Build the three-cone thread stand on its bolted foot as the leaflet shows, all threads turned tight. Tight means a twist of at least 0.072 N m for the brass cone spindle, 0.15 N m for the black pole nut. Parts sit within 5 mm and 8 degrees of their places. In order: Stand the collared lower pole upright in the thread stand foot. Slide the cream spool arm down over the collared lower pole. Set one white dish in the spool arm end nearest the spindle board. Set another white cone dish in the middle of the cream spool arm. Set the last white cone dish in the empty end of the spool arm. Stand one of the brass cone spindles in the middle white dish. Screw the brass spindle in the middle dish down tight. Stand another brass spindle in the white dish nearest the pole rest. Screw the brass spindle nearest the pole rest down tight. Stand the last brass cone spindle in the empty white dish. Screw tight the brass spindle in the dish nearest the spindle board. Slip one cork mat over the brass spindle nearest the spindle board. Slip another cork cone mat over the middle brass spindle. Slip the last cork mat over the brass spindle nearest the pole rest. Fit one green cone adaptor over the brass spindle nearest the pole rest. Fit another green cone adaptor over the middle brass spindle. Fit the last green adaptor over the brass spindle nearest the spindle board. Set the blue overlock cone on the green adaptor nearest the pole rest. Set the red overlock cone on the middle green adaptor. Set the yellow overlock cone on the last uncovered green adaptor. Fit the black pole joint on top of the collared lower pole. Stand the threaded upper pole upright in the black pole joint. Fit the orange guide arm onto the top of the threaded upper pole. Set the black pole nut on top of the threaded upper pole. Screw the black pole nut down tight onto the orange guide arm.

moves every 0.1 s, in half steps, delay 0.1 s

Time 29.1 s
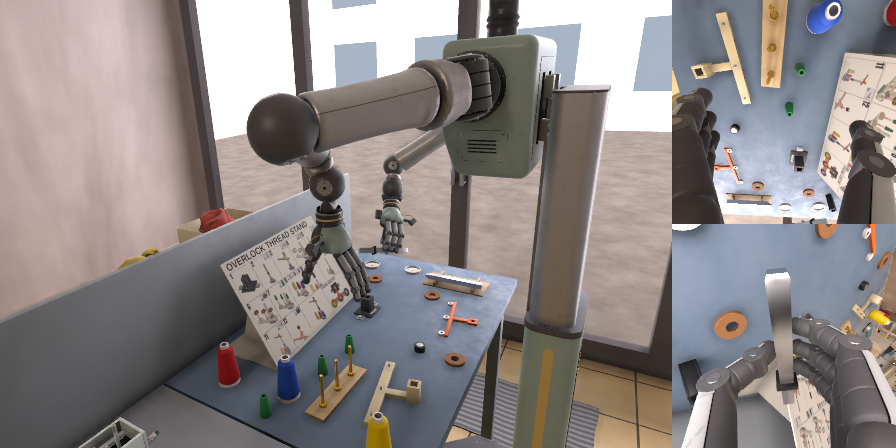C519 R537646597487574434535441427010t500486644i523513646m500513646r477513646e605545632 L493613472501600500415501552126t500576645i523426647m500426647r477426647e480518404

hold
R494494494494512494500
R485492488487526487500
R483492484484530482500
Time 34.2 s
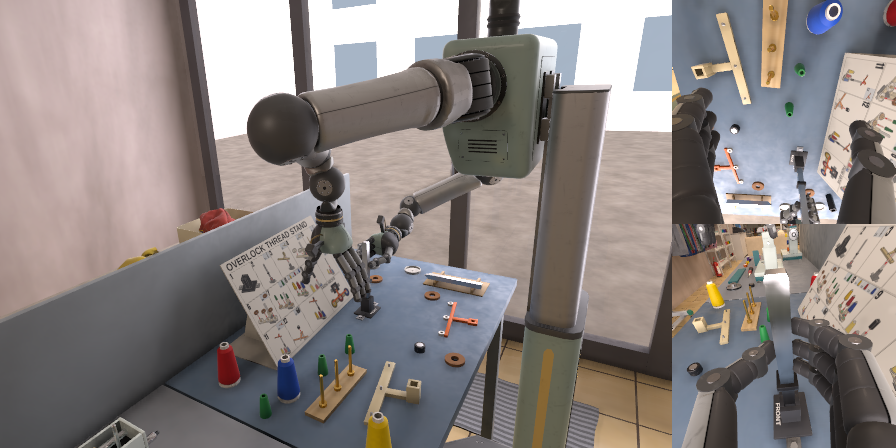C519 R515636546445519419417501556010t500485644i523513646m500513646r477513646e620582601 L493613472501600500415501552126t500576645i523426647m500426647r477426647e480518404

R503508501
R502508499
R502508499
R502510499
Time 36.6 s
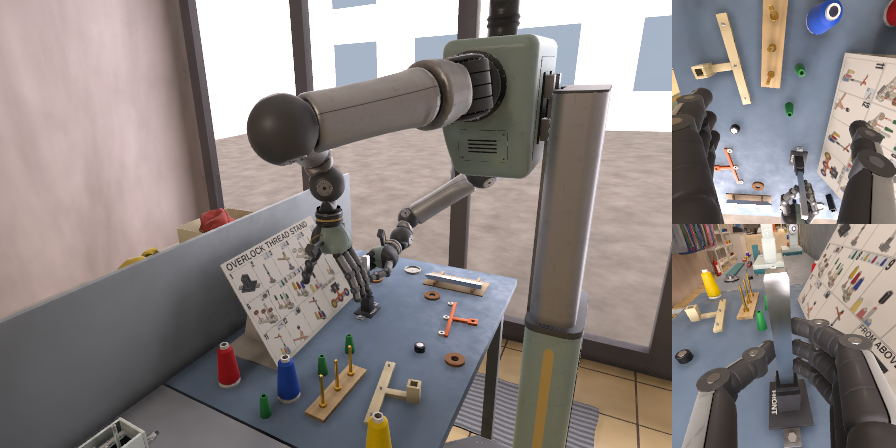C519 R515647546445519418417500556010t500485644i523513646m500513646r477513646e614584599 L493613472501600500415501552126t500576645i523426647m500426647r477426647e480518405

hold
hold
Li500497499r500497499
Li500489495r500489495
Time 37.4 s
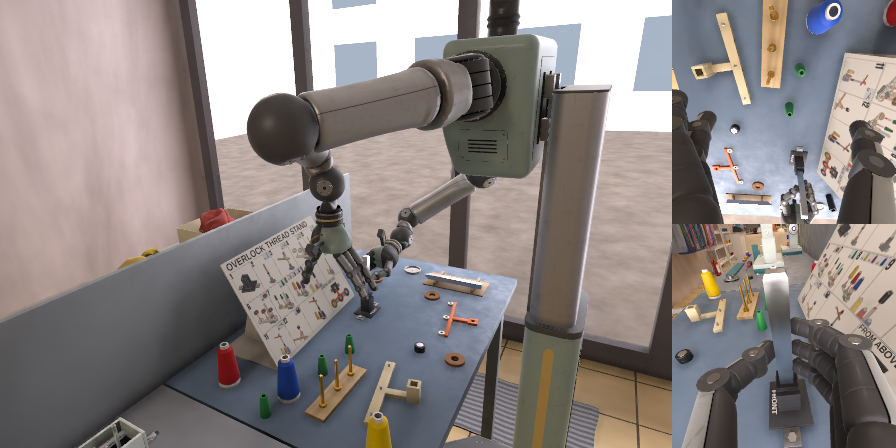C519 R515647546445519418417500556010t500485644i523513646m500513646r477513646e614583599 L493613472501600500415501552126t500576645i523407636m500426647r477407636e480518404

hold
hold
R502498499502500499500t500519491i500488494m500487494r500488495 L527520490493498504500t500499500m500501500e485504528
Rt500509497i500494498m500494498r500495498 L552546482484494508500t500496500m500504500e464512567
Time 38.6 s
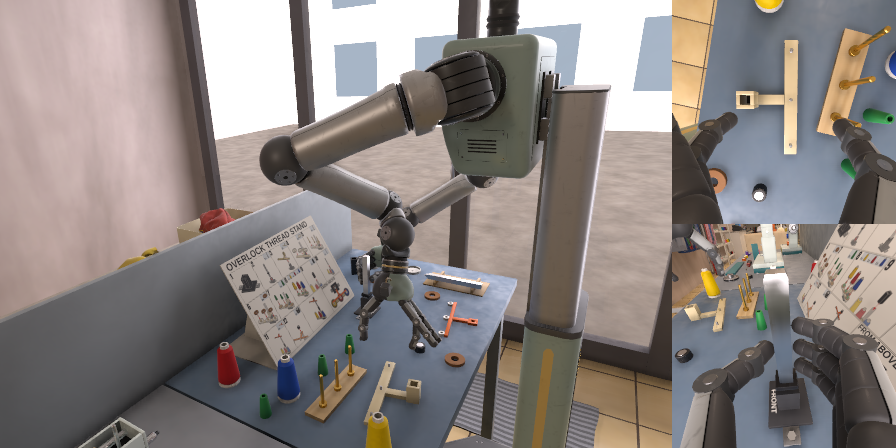C519 R516646547445519419417500556020t500480645i523518646m500518646r477518646e615583599 L524644458487592462408502539092t500558646i523397629m500448647r477397629e472540464

R523446564508496498500t500495500 L564556477479490511500t500493499m500511500e569574582
R514446580515492498500m500503500 L551542480484492508500t500492499m500512500e558556551
R498458593524488497500 L528524488492496502500t500492500m500512500e532526529
R485470594529486494500i500501500r500501500 Lt500491500m500505500
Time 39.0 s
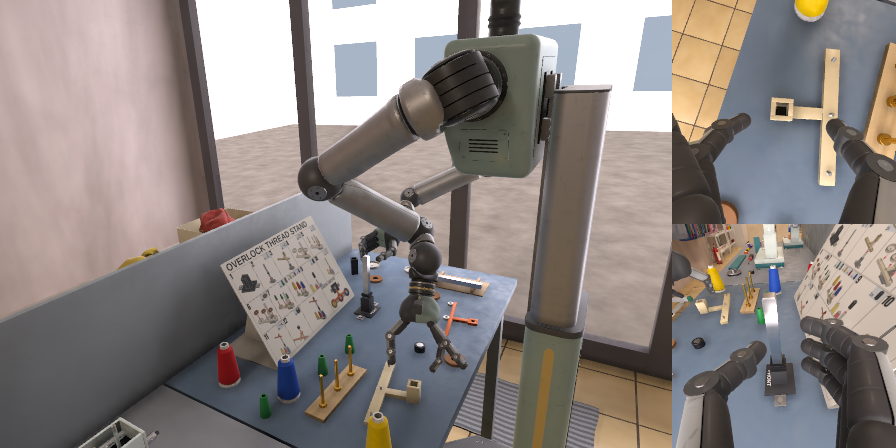C519 R520635562448527419415497553033t500474645i523524646m500524646r477524646e621576608 L537654453483584449405500533071t500550645i523397629m500462647r477397629e487556486

R477476596532484492500 Lt500491500m500505500
R478478598534484493500 Lt500491500m500504500
R483476595534484493500 Lt500491500
R491476588532484492500 Lt500494500m500501500
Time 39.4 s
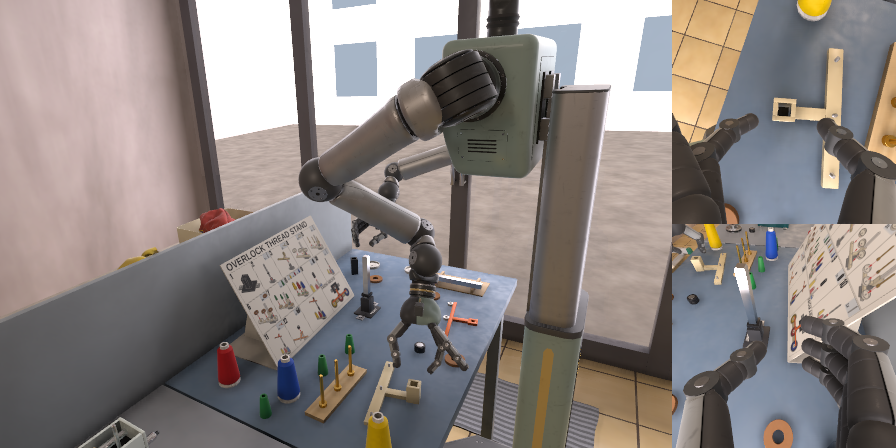C519 R516631584459548422409490541034t500473645i523525646m500525646r477525646e612565620 L536655453483584448405501532055t500541645i523397629m500468647r477397629e488556487

R497476579534484493500 Lt500494499i500501501m500511497r500501501
R504476568534484493500e462444530 Lt500499500i500501500m500501500r500501500
R516478553534484493500e480438533 Lt500497500m500499500
R527478544534484493500e497436533 Lt500497500i500499499m500495501r500499499
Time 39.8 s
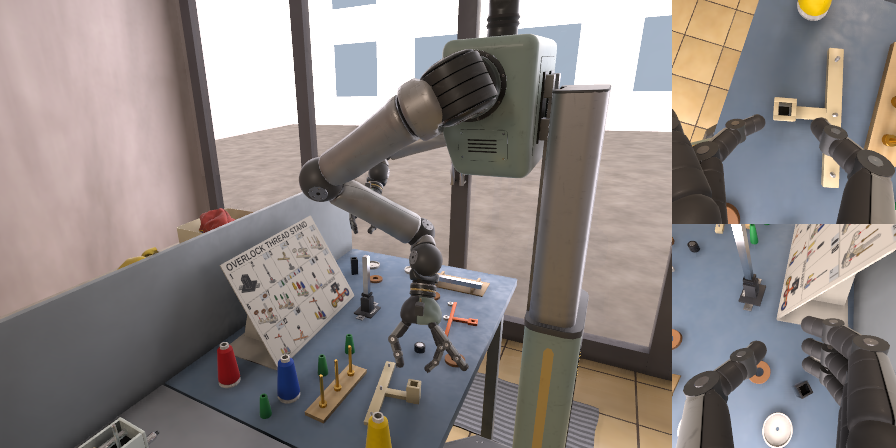C519 R516627602471568433405486527034t500473645i523525646m500525646r477525646e603553627 L537655453483584448405501532045t500536645i523399631m500473646r477399631e488556487

R539478532534484493500 Li500498498r500498498
R549478522532484492500e520456521
R559478508532484492500e533454520 Li500496496r500496496
R567478499534484493500e541460517 Li500496496r500496496
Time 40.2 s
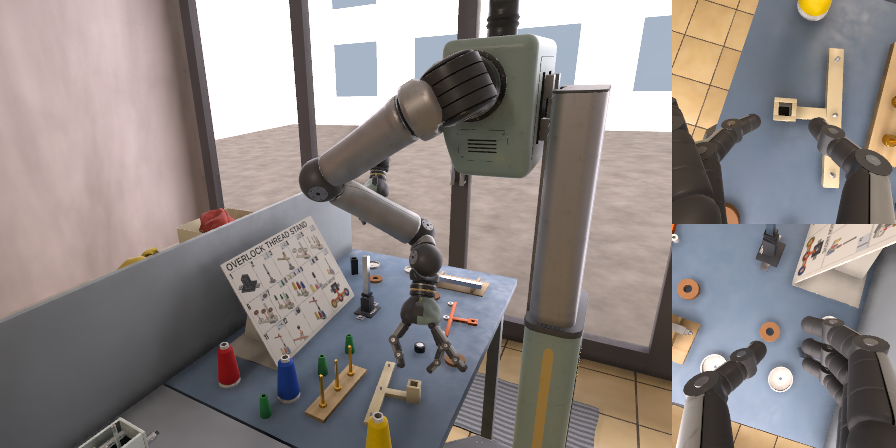C519 R525623609483584449402487511034t500473645i523525646m500525646r477525646e606541633 L537655453483584448405501532046t500533645i523401632m500469647r477401632e488556487

R579480487534484493500 L501500497
R587480477532484492500
R594480470531484493500
R595480467532484494500e545464505
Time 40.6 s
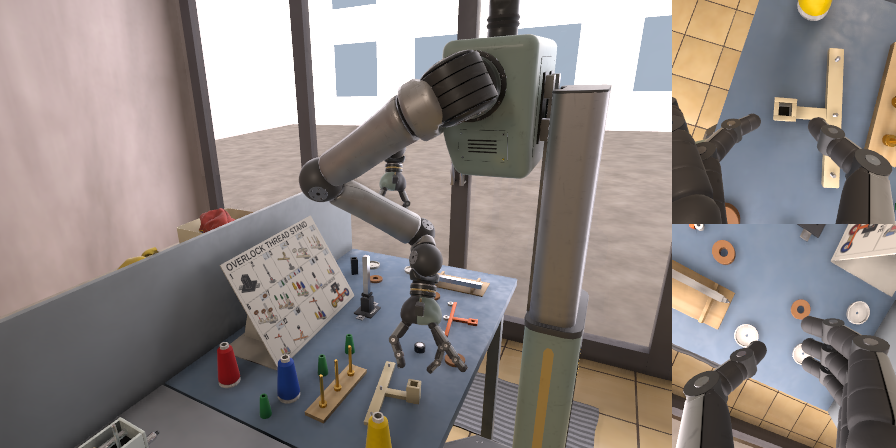C519 R543619607492595470401491496034t500473645i523525646m500525646r477525646e617533636 L537655453483584448405501532046t500533645i523401632m500469647r477401632e488556487

R597480466531484493500e534460505
R591480468531486493500e520458506
R577484472526488493500e509466506
R557488479518490496500e499474503
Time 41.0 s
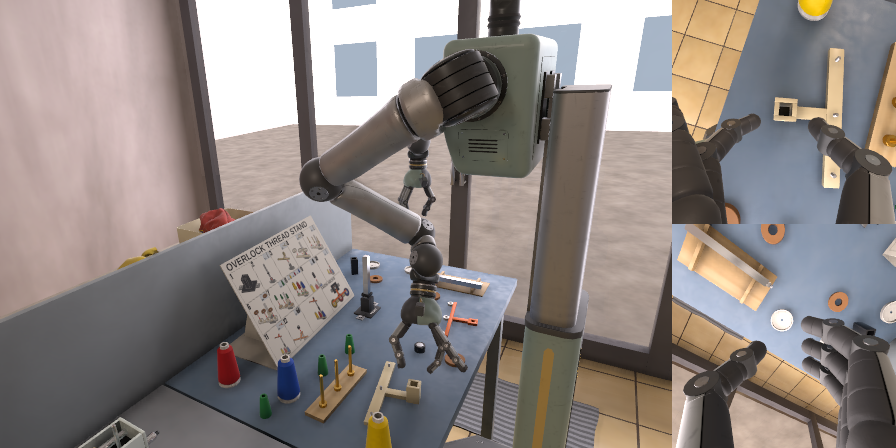C519 R563615601498600493401497484034t500473645i523525646m500525646r477525646e626525637 L537655453483584448405501532046t500533645i523401632m500469647r477401632e488556487

R532494487510494496500
R511496495
hold
hold
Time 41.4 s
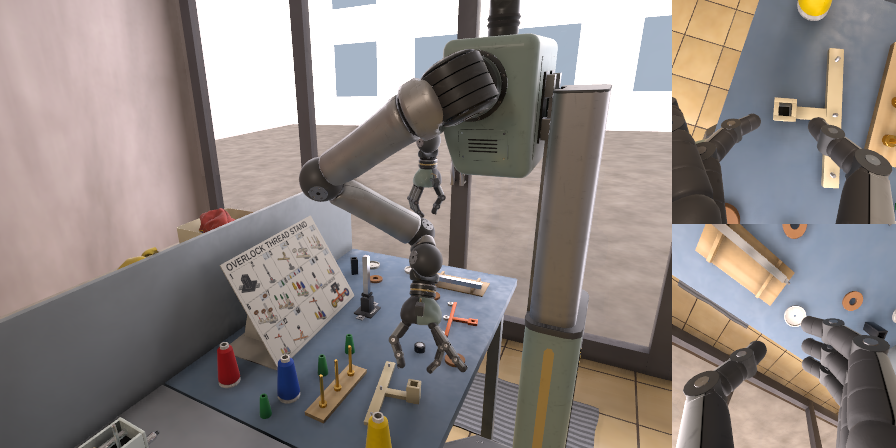C519 R569614599500600499402500480034t500473645i523525646m500525646r477525646e627521638 L537655453483584448405501532046t500533645i523401632m500469647r477401632e488556487

hold
hold
R501498494 L500500496
R501498494 L499502494
hold
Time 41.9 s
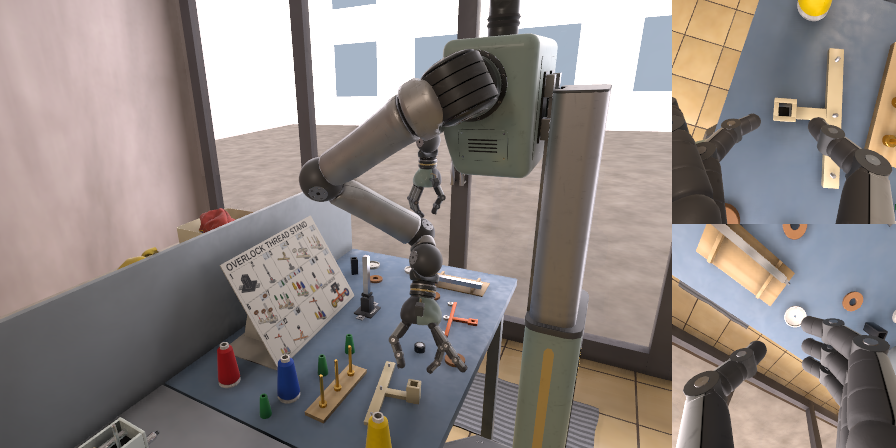C519 R569614599500600499402500481034t500473645i523525646m500525646r477525646e627521638 L537655453483584448405501532046t500533645i523401632m500469647r477401632e488556487

R500498496
hold
hold
L495520489
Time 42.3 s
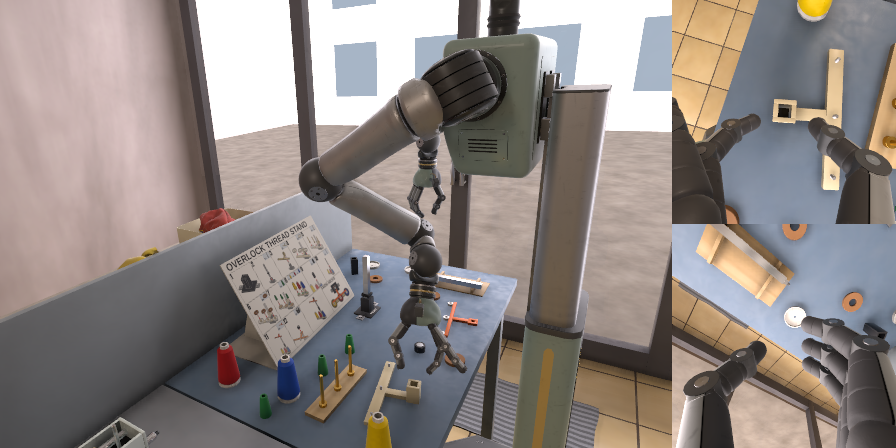C519 R569614599500600499402500480034t500473645i523525646m500525646r477525646e626522638 L536655453483584448405501532046t500533645i523401632m500469647r477401632e488556486

L492540479
L493546476500500500500e504524472
L494538483e505522474
L496524490e504514483
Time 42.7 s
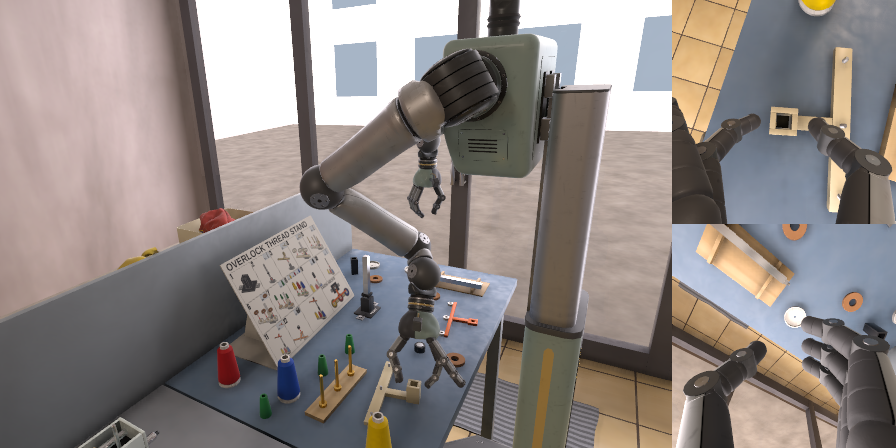C519 R569614599500600499402500480034t500473645i523525646m500525646r477525646e626522638 L535663449483584448405501533046t500533645i523401632m500469647r477401632e488560483

hold
hold
L502498499
L501498497500500500500
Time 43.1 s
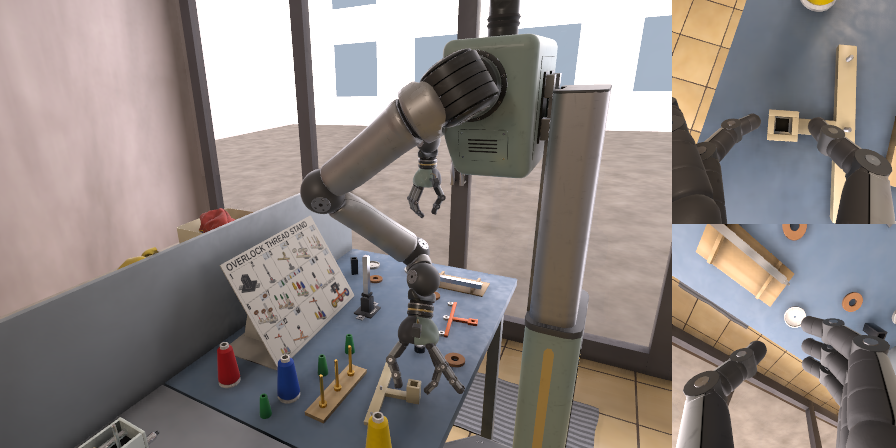C519 R569614599500600499402500480034t500473645i523525646m500525646r477525646e626522638 L535665449483584448405501533046t500533645i523401632m500469647r477401632e489561481

L501500497
Lt500497500i500497497m500503500r500497497
Lt500495500m500505500
hold
Lt500495500m500505500
Lt500495500m500505500
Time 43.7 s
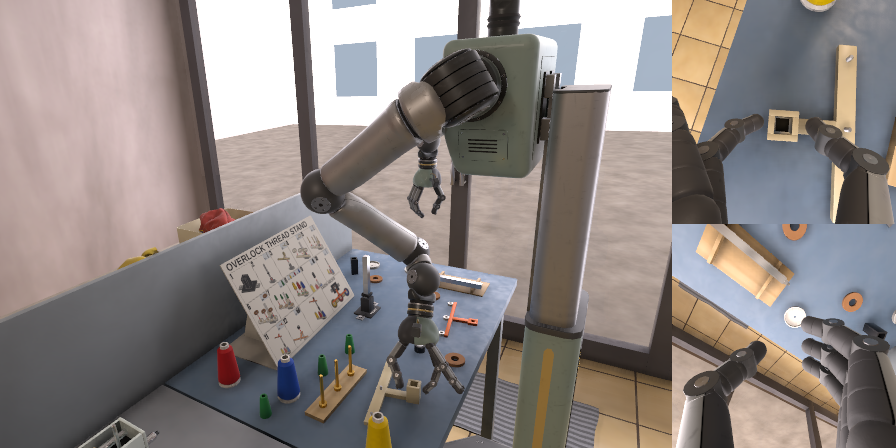C519 R569614599500600499402500480034t500473645i523525646m500525646r477525646e626522638 L535665449483584448405501533039t500530645i523401633m500473647r477401633e489561481

Lt500495500m500505500
Lt500495500m500505500
Lt500495500m500505500
Lt500495500m500501500
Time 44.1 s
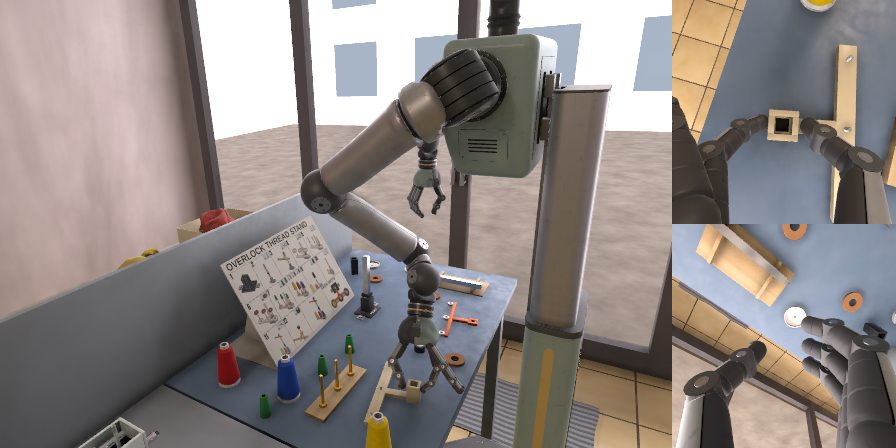C519 R569614599500600499402500480034t500473645i523525646m500525646r477525646e626522638 L535665449483584448405501533029t500525645i523401633m500478647r477401633e489561481

Lt500495500m500499500
Lt500492497i500497498m500514495r500497498
Lt500484493i500501500m500529487r500501500
Lt500477489i500504503m500539479r500504503
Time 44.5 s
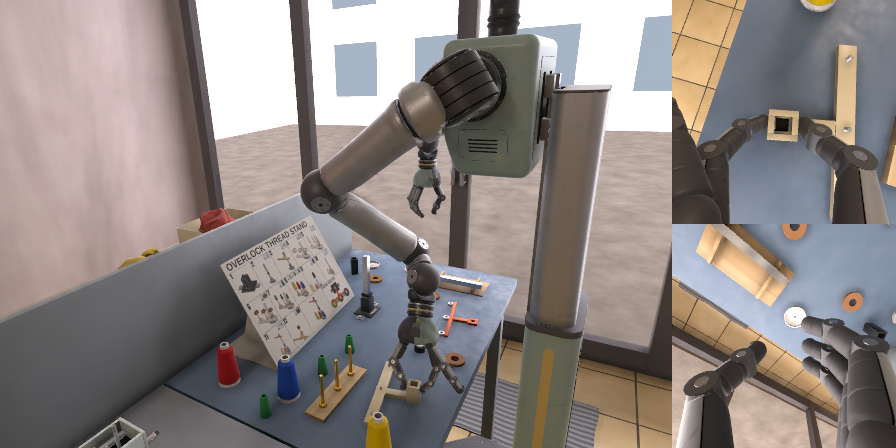C519 R569614599500600499402500480034t500473645i523525646m500525646r477525646e626522638 L535665449483584448405501533023t500521645i523400632m500480646r477400632e489561481

Li500506505m500536481r500506505
L503484501500498500500i500506505m500536481r500506505
L506458506503494501500i500507505r500507505
L514448519507486503500
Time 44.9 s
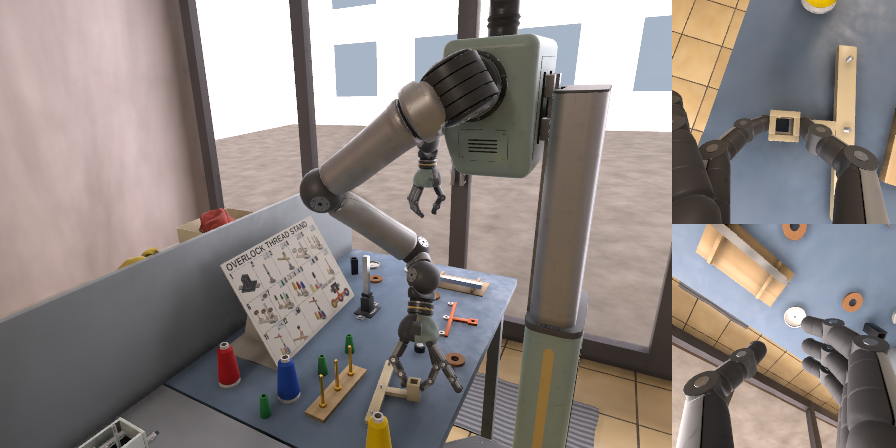C519 R569614599500600499402500480034t500473645i523525646m500525646r477525646e626522638 L535663449484584448405501531021t500521644i523406637m500481646r477407637e488561481

L525460536510476505500i500504503r500504503
L534474547510468505500i500505503r500505503
L535480549511464507500
L537480548513464506500i500501501r500501501
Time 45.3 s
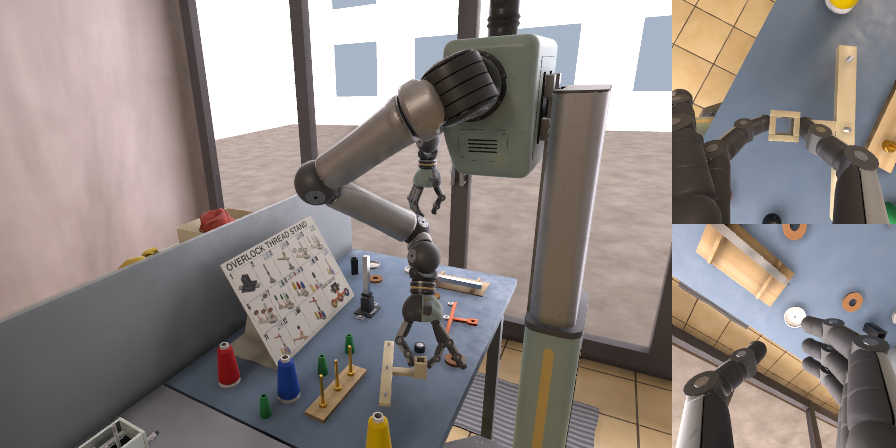C519 R569614599500600499402500480034t500473645i523525646m500525646r477525646e626522638 L541655458491587452401497512021t500521644i523413641m500481646r477413641e486557482

L537480548513464506500i500502501r500502501e496486512
L535480549513464506500e498476532
L536480551513464506500i500501500r500501500e501476532
L537480548513464506500i500501500r500501500e503486520
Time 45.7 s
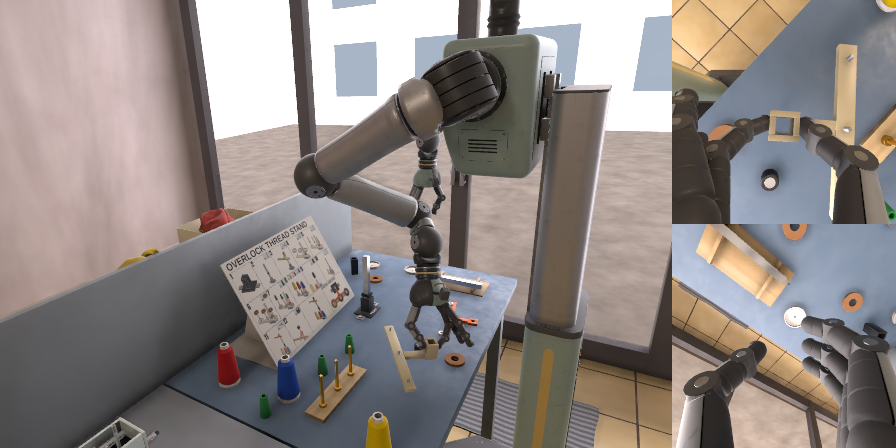C519 R569614599500600499402500480034t500473645i523525646m500525646r477525646e626522638 L549651469499591459402492484021t500521644i523416643m500481646r477416643e485554485

L536480546513464506500i500502501r500502501e502494511
L534480547513464506500i500504502r500504502e504498510
L534480547513464506500e505498511
L531480547512464504500e505498511
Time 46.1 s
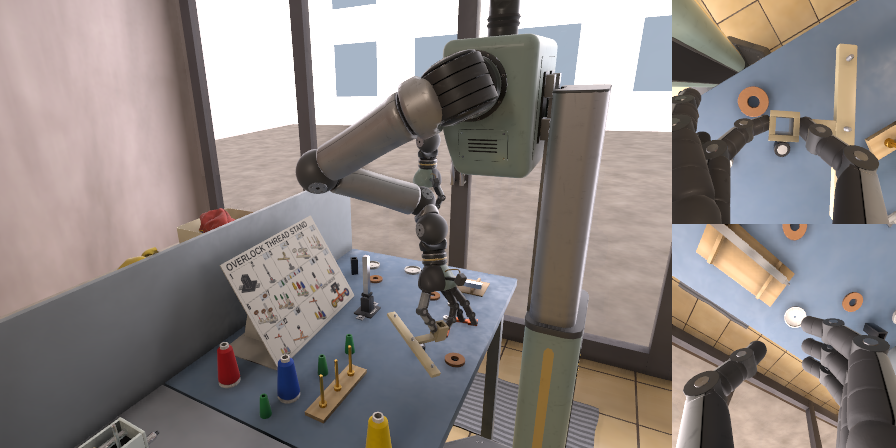C519 R569614599500600499402500480034t500473645i523525646m500525646r477525646e626522638 L556647480506595468410491457021t500521644i523418644m500481646r477418644e486552489

L528480546512464504500e502492515
L524478546512464504500t500477489i500502501r500502501e502474529
L518478545511464503500e500470526
L513480544508464502500
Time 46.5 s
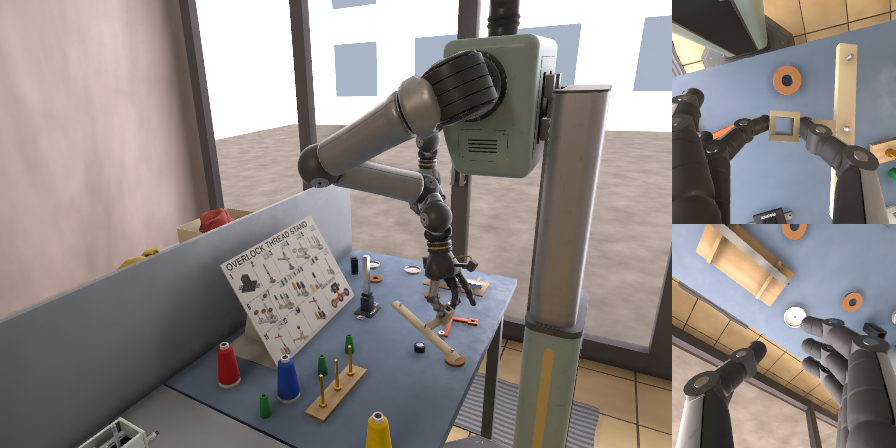C519 R569614599500600499402500480034t500473645i523525646m500525646r477525646e626522638 L562642491510597479425493434021t500521644i523420644m500481646r477420644e487550493

L510480543508462502500
L505478542509462499500
L499478540509462499500
L494480539508464498500
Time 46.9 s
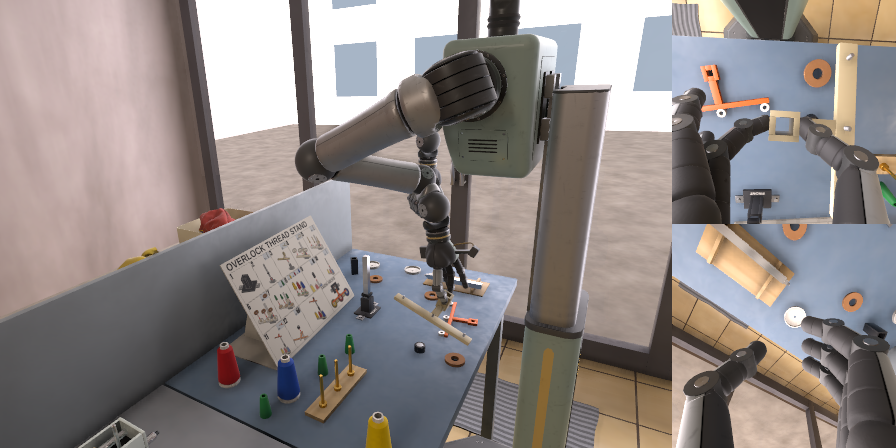C519 R569614599500600499402500480034t500473645i523525646m500525646r477525646e626522638 L564638501515598489447498415021t500520644i523421645m500481646r477421645e486547493

L491480539508464498500
L486478539507462496500
L481478538506462494500
L476480534506464494500
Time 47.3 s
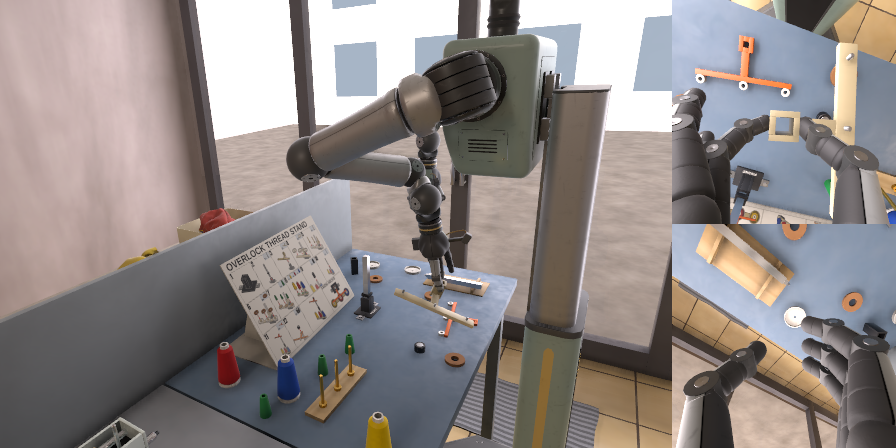C519 R569614599500600499402500480034t500473645i523525646m500525646r477525646e626522638 L562634511519598499473504404021t500520644i523421645m500481646r477421645e482545488

L472480534506464494500
L469480533505464492500
L463480532504462491500
L458478531504462491500
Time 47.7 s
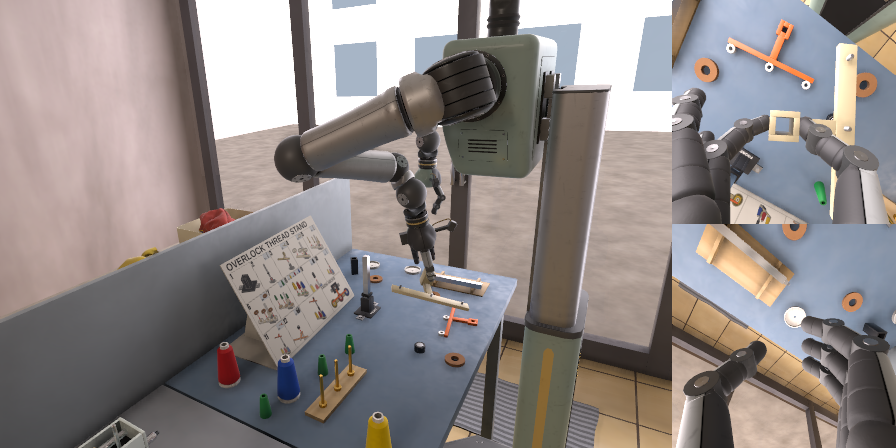C519 R569614599500600499402500480034t500473645i523525646m500525646r477525646e626522638 L555630519524597508501508400021t500520644i523421645m500481646r477421645e477542479

L454478528504464488500
L451480528504464488500
L449480527504464488500
L447480528504464488500
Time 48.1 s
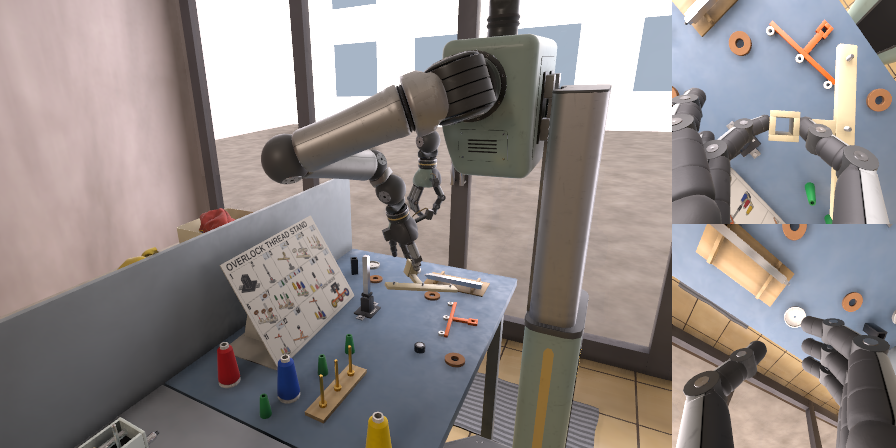C519 R569614599500600499402500480034t500473645i523525646m500525646r477525646e626522638 L545626526529594518529510405021t500521644i523421645m500481646r477421645e472540465

L446480526503466486500
L447480525503466486500
L449480527504464488500
L449480527504464488500
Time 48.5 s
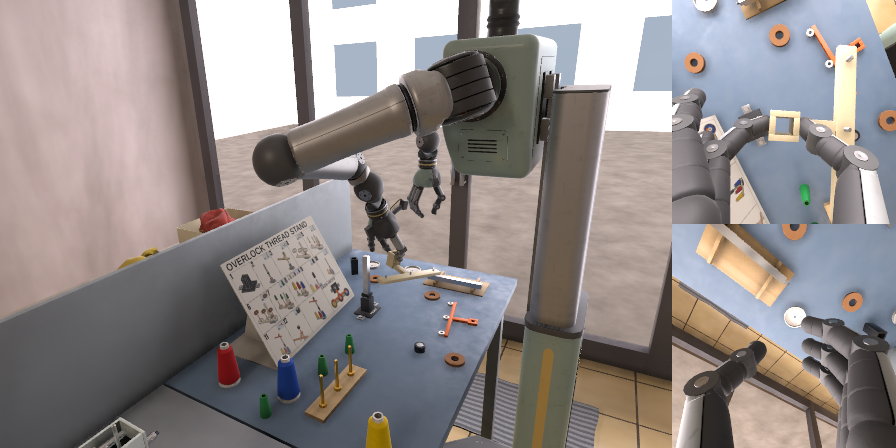C519 R569614599500600499402500480034t500473645i523525646m500525646r477525646e626522638 L534621533532590529554508416021t500520644i523421645m500481646r477421645e470538453

L449480527505464485500
L447480525505464485500e500490469
L447480525504464488500
L454482524503468489500
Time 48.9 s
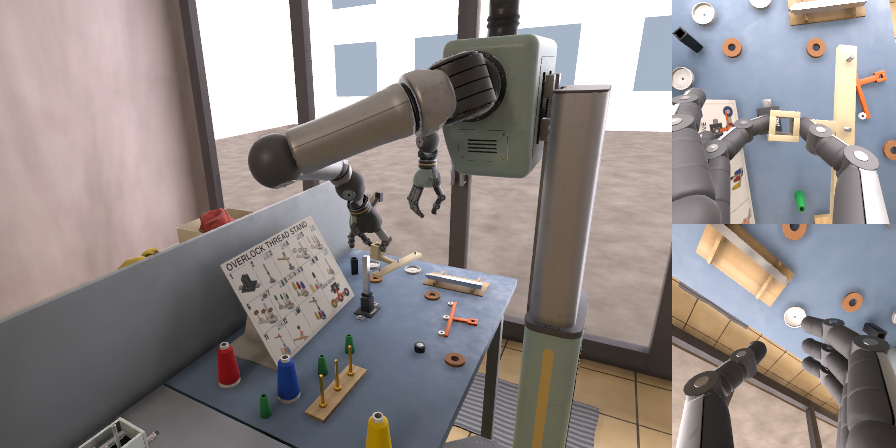C519 R569614599500600499402500480034t500473645i523525646m500525646r477525646e626522638 L522617540531586540575503434021t500520644i523421645m500481646r477421645e470537445

L463484520504474491500
L477488512503484493500
hold
hold
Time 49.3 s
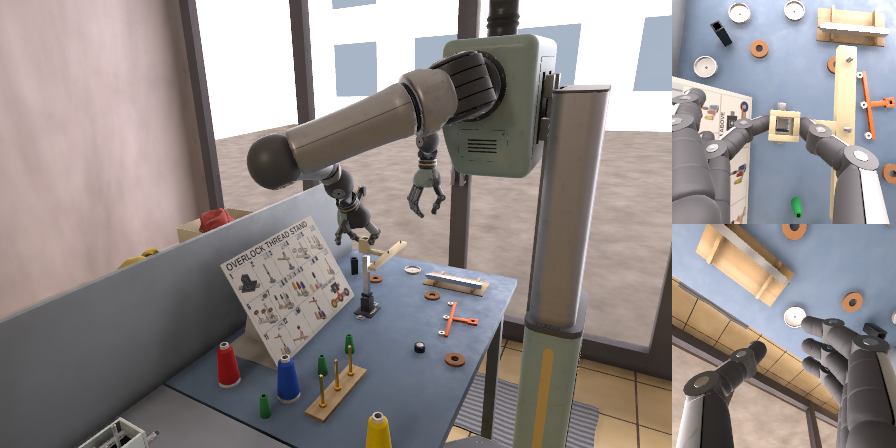C519 R569614599500600499402500480034t500473645i523525646m500525646r477525646e626522638 L515615544529584547585500448021t500520644i523421645m500481646r477421645e471536441

L502498496500500500500
L501498497
L502500499499500498500
L503504501
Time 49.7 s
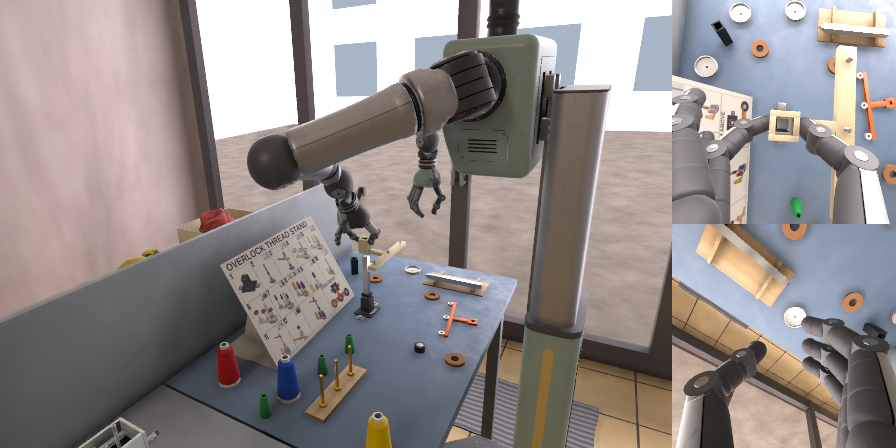C519 R569614599500600499402500480034t500473645i523525646m500525646r477525646e626522638 L515615544529584547585500448021t500520644i523421645m500481646r477421645e471536441

L503506501
L504508500501502497500
L503508498
L501506497499500498500
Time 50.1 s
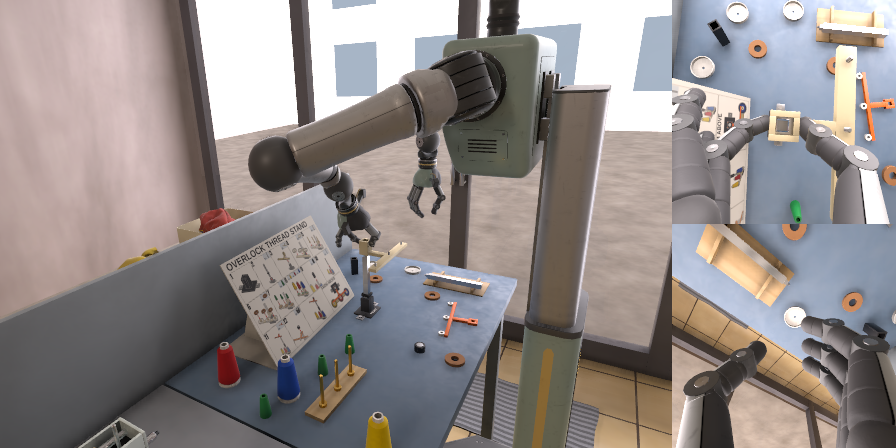C519 R569614599500600499402500480034t500473645i523525646m500525646r477525646e626522638 L515617545531583546585498447021t500520644i523421645m500481646r477421645e471537442

L501506497
L502508499
L502508499
L501508497
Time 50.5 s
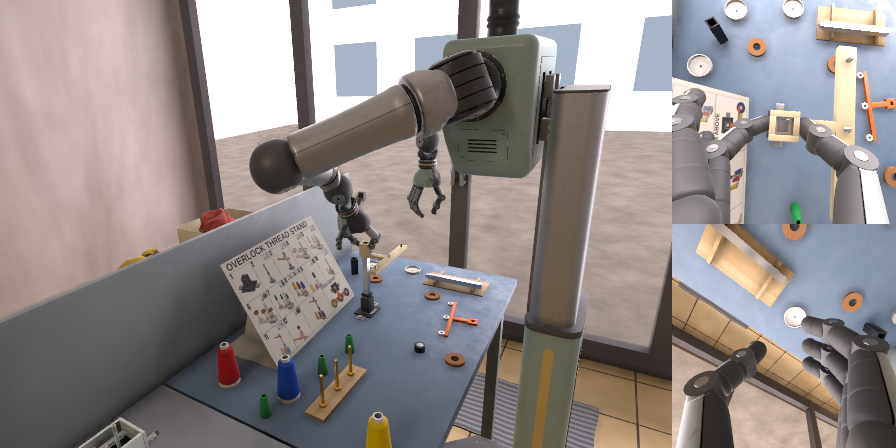C519 R569614599500600499402500480034t500473645i523525646m500525646r477525646e626522638 L515619545531583546585498447021t500520644i523421645m500481646r477421645e471539442

L502508496
L501506497
L501504497
hold
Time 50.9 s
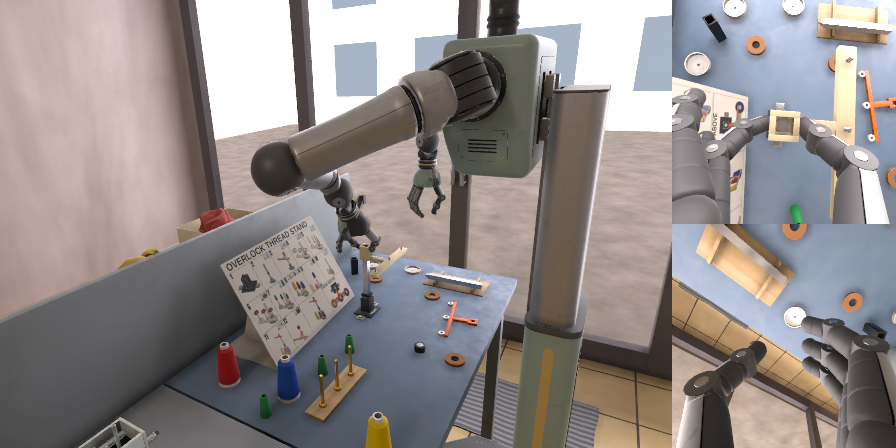C519 R569614599500600499402500480034t500473645i523525646m500525646r477525646e626522638 L515621545531583546585498447021t500520644i523421645m500481646r477421645e472540442

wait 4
L502496499
hold
hold
hold
L501524497
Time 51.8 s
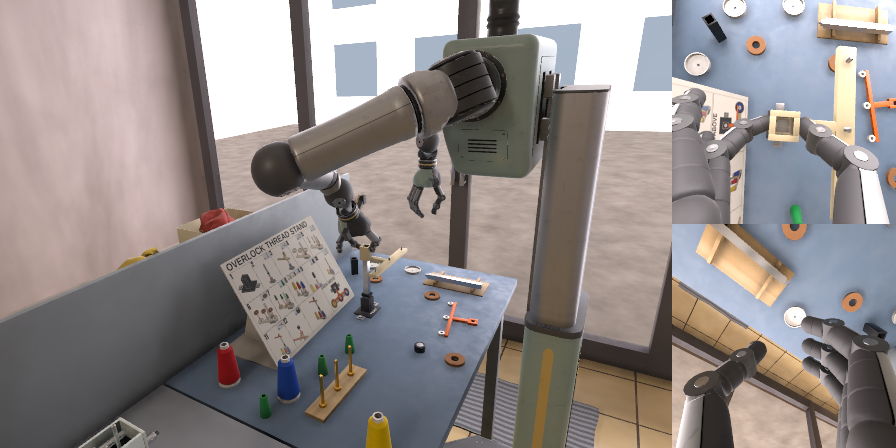C519 R569614599500600499402500480034t500473645i523525646m500525646r477525646e626522638 L516621545531583546585498447021t500520644i523421645m500481646r477421645e472540443

L501550497
L501562494e510526508
L500562496e509524511
L501562497
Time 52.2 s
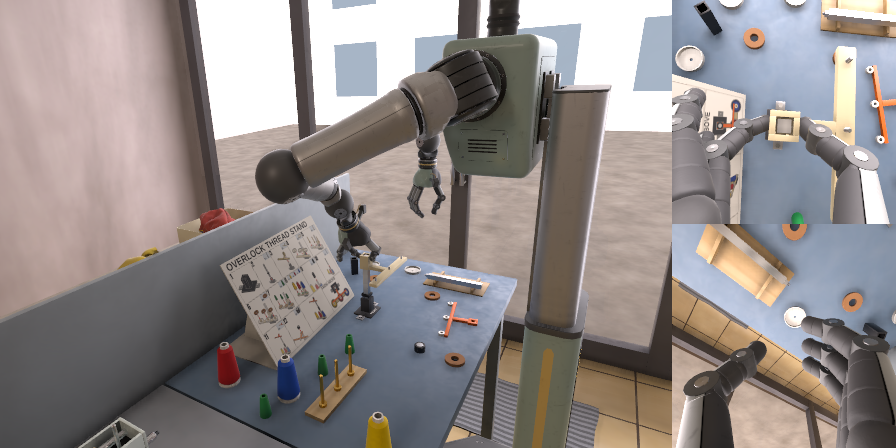C519 R569614599500600499402500480034t500473645i523525646m500525646r477525646e626522638 L516630545531583546585498447021t500520644i523421645m500481646r477421645e473544443

L502560496
L502556496
L502548496
L501534497
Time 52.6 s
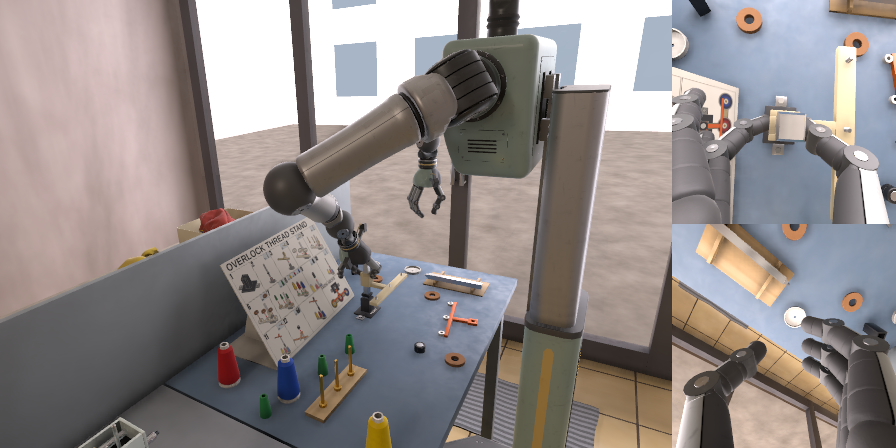C519 R569614599500600499402500480034t500473645i523525646m500525646r477525646e626522638 L516643545531583546585498447021t500520644i523421645m500481646r477421645e476551445

L501520497
L501508497
L502502496
hold
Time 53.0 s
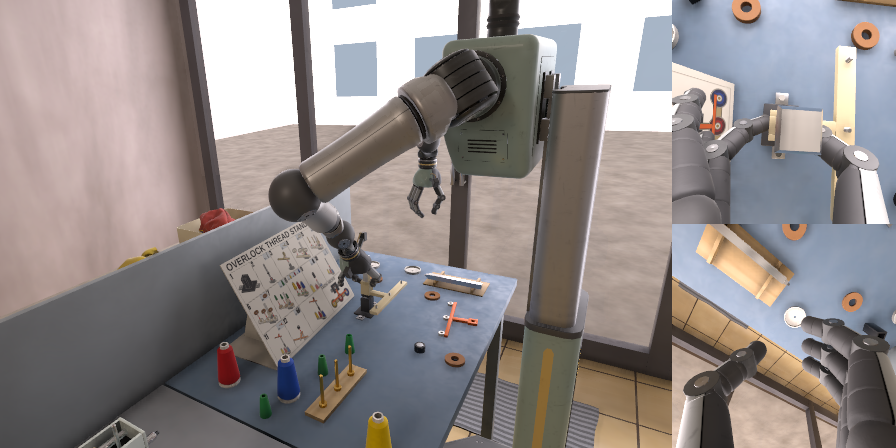C519 R569614599500600499402500480034t500473645i523525646m500525646r477525646e626522638 L516649545531583546585498447021t500520644i523421645m500481646r477421645e478554446

hold
Ri500501500 L501500497
Rt500493502i500512503m500507502r500512503
Rt500477505i500536503m500523504r500536503
Rt500460503i500556495m500534503r500556495
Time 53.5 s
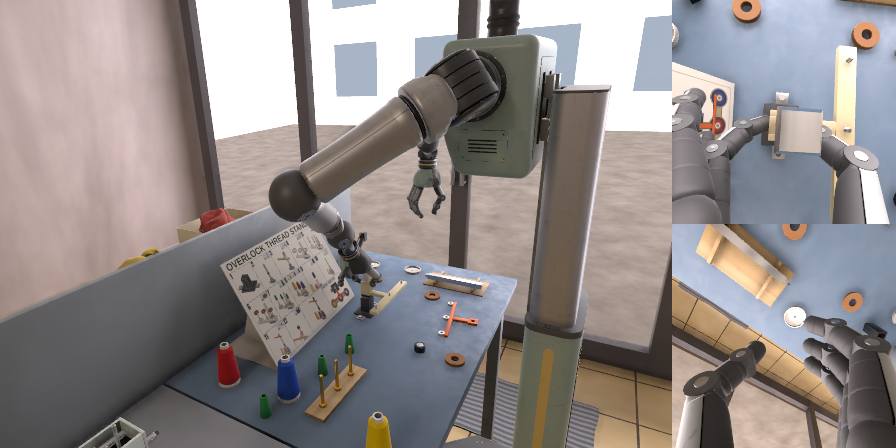C519 R569614599500600499402500480040t500471646i523531648m500529648r477531648e626522638 L516649545531583546585498447021t500520644i523421645m500481646r477421645e478554446

Rt500461499i500557486m500540498r500557486
Rt500468495i500538484m500529496r500539484
Rt500483495i500517490r500518490
Rt500491497i500512491r500512491
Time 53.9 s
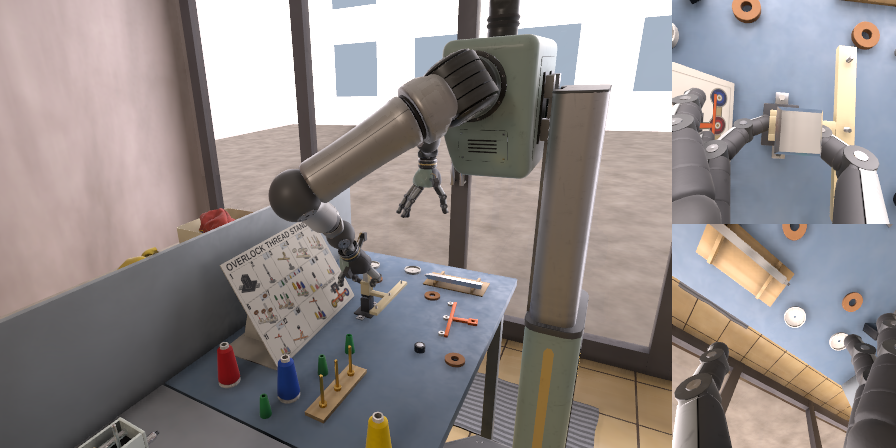C519 R569614599500600499402500480122t500430647i523591638m500570648r477592638e626522638 L516649545531583546585498447021t500520644i523421645m500481646r477421645e478554446

Ri500510492r500509493
Ri500507494r500507494 L501498497
Ri500504497
hold
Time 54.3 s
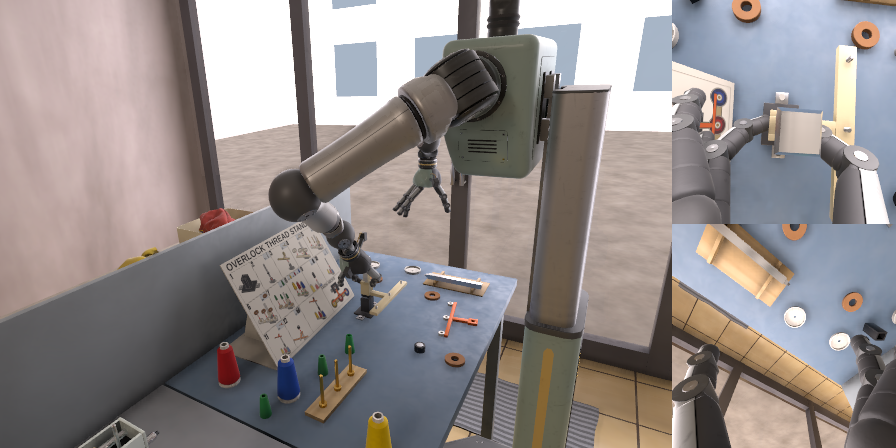C519 R569614599500600499402500480126t500425645i523601630m500573647r477602630e626522638 L515649545531583546585498447021t500520644i523421645m500481646r477421645e478553446

Rr500502498
Rr500503497 L501498497
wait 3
R499500498500498500500r500502498 Lt500478490m500534483
R484510505500488500500t500504500m500496500 L502500499t500489496m500517494
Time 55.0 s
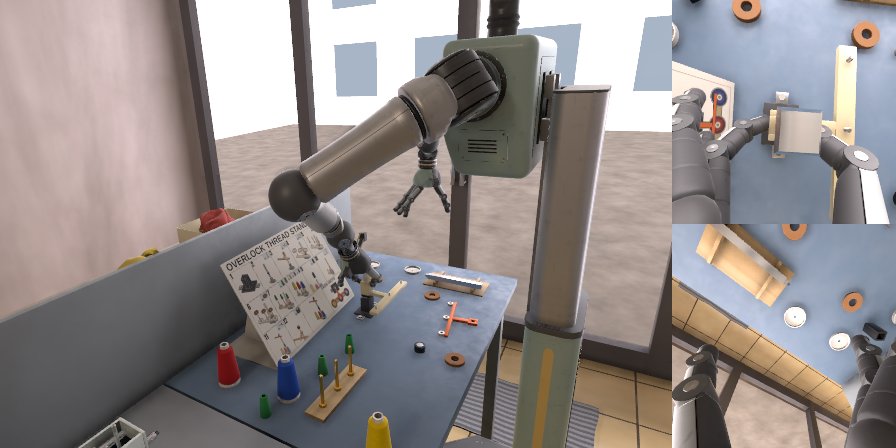C519 R569614599500600499402500480126t500424645i523603629m500573647r477600631e626522638 L515649545531583546585498447021t500520644i523421645m500481646r477421645e478553446

R467520511500478500500t500508500m500493500e463498504 L502502499500502500500t500501500m500501500
R453528515502470499500t500510500m500490500r500503497 L501502497500500500500m500499500
R446530519503466501500t500511500m500490500
R445534517501464502500t500509500m500490500 Lt500500499
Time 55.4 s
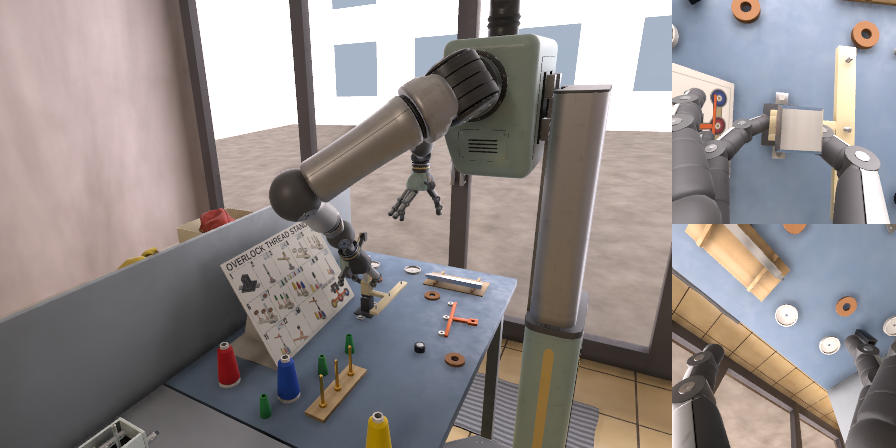C519 R562618602501600499406500466117t500431645i523603629m500566647r477599632e620522638 L516649545531583546585498447025t500522644i523421645m500480646r477421645e478554446

R444534516500462500500t500508500m500490500 Lt500501500m500499500
R447532514500462500500t500506499m500489499 L502498499t500505500i500497499m500495500r500497499
R445532513501462502500t500506499m500489499 L501494497t500510500i500487493m500490500r500487493
R445532510501464502500t500507500m500496500 L494468487t500510500i500486492r500486492
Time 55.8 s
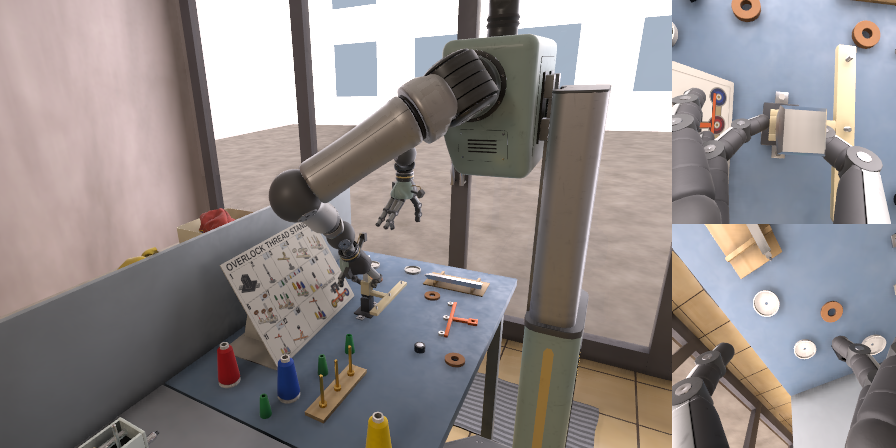C519 R550626606501600499419500441094t500441645i523603629m500553647r477599632e609526638 L516649545531583546585498447028t500524644i523420645m500478646r477420645e478554446

R444532509500464500500t500508500m500496500 L487438475t500506500
R445532506500462500500t500508500m500496500e443512488 L479420459498506504500i500489491r500489491
R445532503501462502500t500499500m500495500e442510486 L475418445495510508500i500491493r500491493
R444532501501464502500t500508500i500497502m500481499r500501499 L475434429492518510500
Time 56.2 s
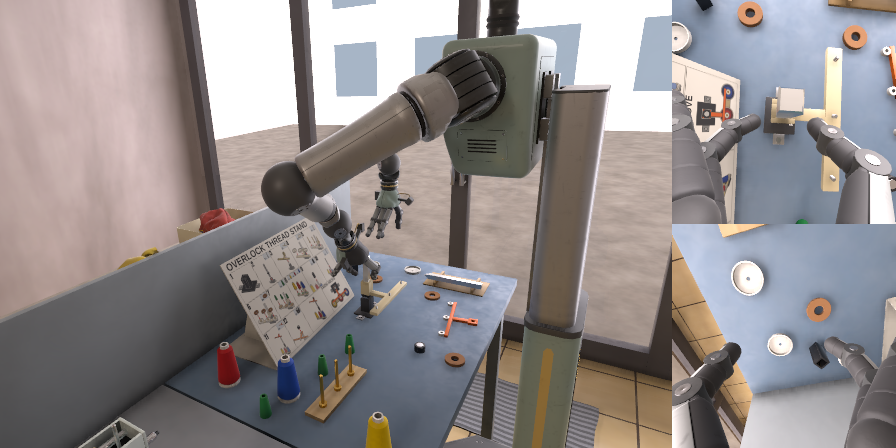C519 R538633608501600499439500421080t500449645i523603629m500547646r477599632e597530636 L513638540530584545584499446045t500532644i523406636m500469646r477406636e475547439

R444534501501462502500t500500499i500499500m500499500r500503497 L475450417490526514500i500493494r500493494e486440459
R444532501501462502500t500503499i500501499 L476464411487530517500i500496496r500496496e491446466
R445532499501464502500t500502500i500502498r500503498e445524473 L477472409485530518500i500497497r500497497e494452468
R446534496500464500500 L478474410485530518500r500498498e499460468
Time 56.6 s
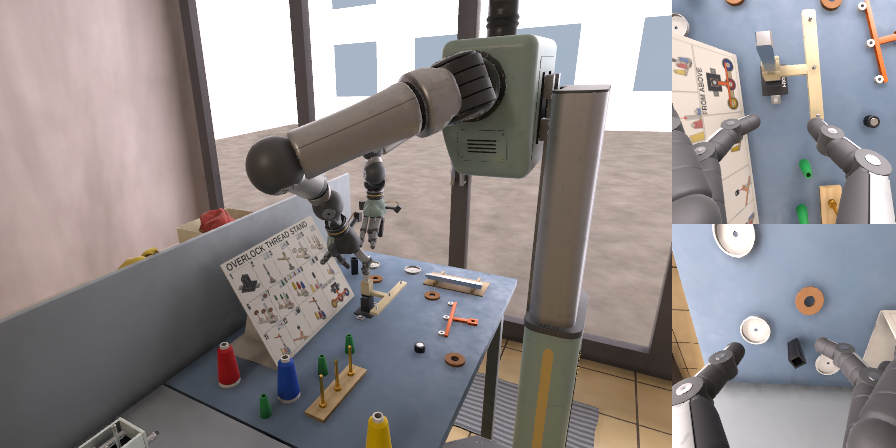C519 R525641609501600499463500407071t500451645i523601630m500540646r477598633e585533631 L507627522528590534574503433045t500532644i523399631m500469646r477399631e472535429

R446534493500464500500r500504496 L479474412485530518500r500496496e501460467
R445532491501462502500 L479476412485530518500r500496496e503464467
R444532490501462502500 L478476410485530518500e507466465
R446532489501464502500 L479474412485530518500e509466464
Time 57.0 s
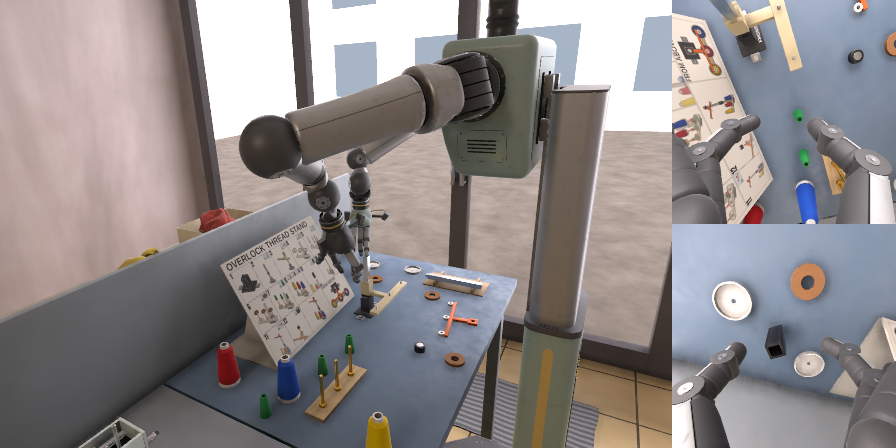C519 R513649608501600499491499400073t500453645i523602629m500544646r477601630e573537624 L501622503520596520556505418045t500532644i523397629m500469646r477400631e473526421

R445532487500464500500 L478474410487530520500
R446532484500464500500 L481476413487528520500
R446534481499464503500 L482476417487528517500
R446534481501462502500 L484478428488524515500
